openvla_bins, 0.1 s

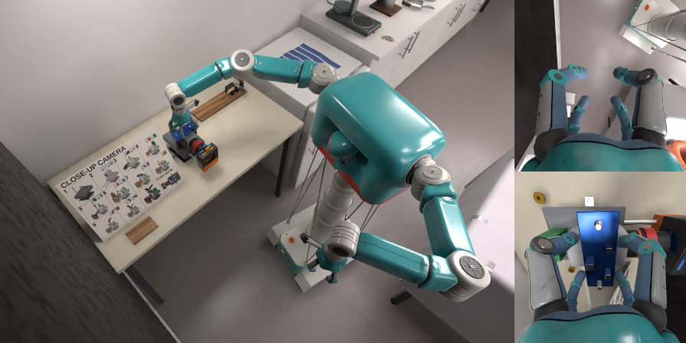R -323 -188 1424, -2 52 86, 0 86 -52, 75, tips 0 -46 122, 39 0 122, 0 42 123, -43 0 123. L 200 282 947, -4 56 83, -24 -81 54, 53, tips 0 33 123, 33 0 123, 0 -33 123, -33 0 123. Base. Camera 2064, 4 -56 -83

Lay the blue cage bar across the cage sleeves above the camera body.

128 128 128 128 128 128 243 128 133 130 130 128 127 128 130 127 125 128 127 128 128 128 128 128 128 107 128 128 128 128 128 128 128 128 128 128 128 128 128 128 128
